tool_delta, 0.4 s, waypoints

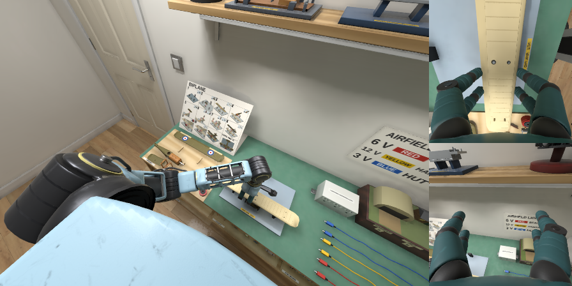R 468 141 87, 36 29 89, 92 5 -39, 112, tips 19 -66 131, 19 66 131, -19 66 131, -19 -66 131. L 150 657 232, 3 100 0, -54 1 -84, 52, tips 19 32 131, 19 -36 131, -19 -37 131, -19 32 131. Base. Head 33 52. Camera 729, 0 79 62, 100 0 0

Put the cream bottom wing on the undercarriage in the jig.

R500500500500500500500 L500501510500500500485t500495499i500512499m500511499r500490498
